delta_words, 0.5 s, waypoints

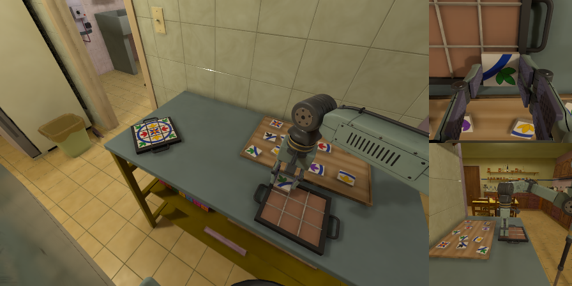R 217 474 345, 0 100 0, -86 0 51, 47. Base. Head 34 43. Camera 528, 0 68 73, 100 0 0

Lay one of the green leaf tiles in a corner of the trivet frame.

R down 20 ccw 1 close 9 B500500500
